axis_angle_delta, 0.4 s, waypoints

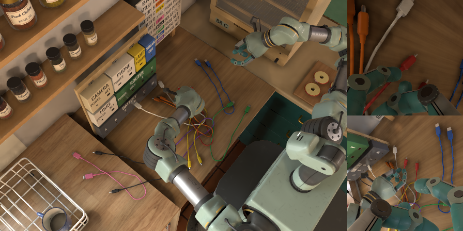R 461 -341 280, 58 28 -76, -69 -33 -65, 33, tips 0 28 102, 20 11 147, -20 11 147. L 582 -192 37, 49 -40 -77, 60 -49 63, 20, tips 0 -28 102, 11 -7 146, -11 -6 146. Base. Camera 148 435 1333, 27 -36 -89, -77 -64 2

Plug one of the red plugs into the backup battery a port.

right position: 0.0 0.0 0.0; rotation: 0.09 -0.09 -0.99 0.2; gripper: 3.4; thumb: 0.0 0.0 0.0; index: 0.0 0.0 0.0; middle: 0.0 0.0 0.0
left position: 1.3 -1.0 -2.2; rotation: 0.70 0.71 0.01 0.5; gripper: 2.1; thumb: 0.0 0.0 -0.2; index: 0.0 0.0 0.0; middle: 0.0 0.0 0.0
base: 0.0 0.0 0.0
